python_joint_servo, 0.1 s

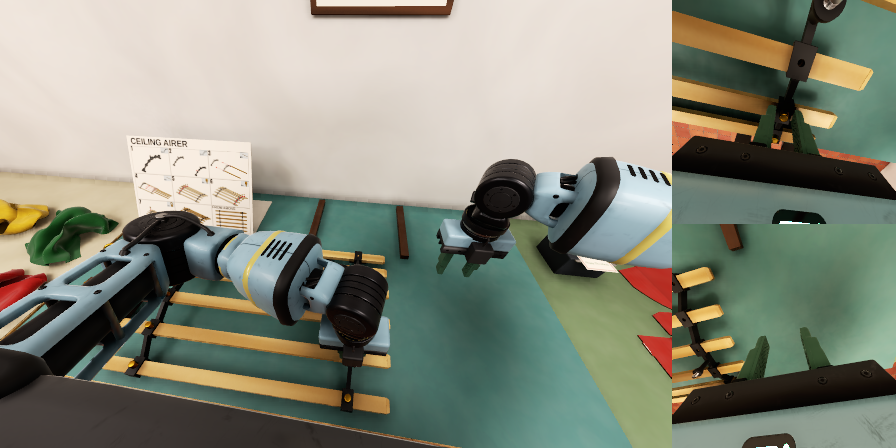R joints 115 43 -97 105 91 -85 61, 486 -201 158, 0 0 -100, 1 -100 0, 44. L joints 96 15 -94 118 73 -90 105, 319 1 71, -1 -1 -100, 3 -100 1, 24. Torso joints 445. Base. Head 8 44. Camera 173 11 562, 71 10 -69, 14 -99 0
right.servo_j([2.012, 0.750, -1.687, 1.828, 1.595, -1.483, 1.068])
right.gripper.move(0.044)
left.servo_j([1.671, 0.257, -1.638, 2.059, 1.273, -1.570, 1.839])
left.gripper.move(0.024)
torso.move(0.445)
base.move(0.000, 0.000, 0.000)
head.move(0.139, 0.767)

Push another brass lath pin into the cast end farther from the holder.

left.servo_j([1.686, 0.267, -1.620, 2.076, 1.295, -1.583, 1.841])
head.move(0.142, 0.765)
